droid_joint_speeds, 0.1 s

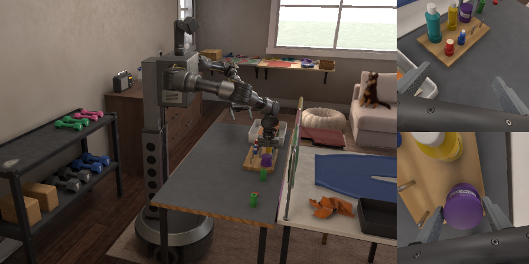R joints 87 18 -119 71 -61 7 64, 596 -211 71, 0 0 -100, 99 -14 0, 65. L joints 69 53 -99 130 -22 -23 75, 434 113 179, 32 -71 -63, -91 -41 0, 107. Torso joints 789. Base. Camera 524 -2008 906, -16 92 -36, 98 18 1

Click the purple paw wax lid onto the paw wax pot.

[0.00, 0.00, 0.00, 0.00, 0.00, 0.00, 0.00, 0.31, 0.00, 0.00, 0.00, 0.00, 0.00, 0.00, 0.00, 0.02, 0.000, 0.000, 0.000, 0.00]
